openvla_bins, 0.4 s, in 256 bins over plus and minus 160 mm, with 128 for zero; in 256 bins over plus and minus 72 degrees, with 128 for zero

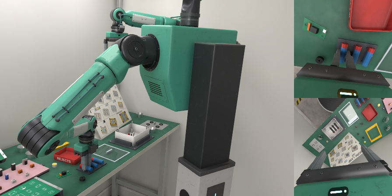R -164 -230 1431, -6 97 24, -85 8 -51, 110. L -277 311 1209, -6 97 24, 49 -18 85, 17. Base. Camera 635, 6 -97 -24

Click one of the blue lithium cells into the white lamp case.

128 128 128 128 128 128 255 132 97 124 128 128 128 0 128 128 128
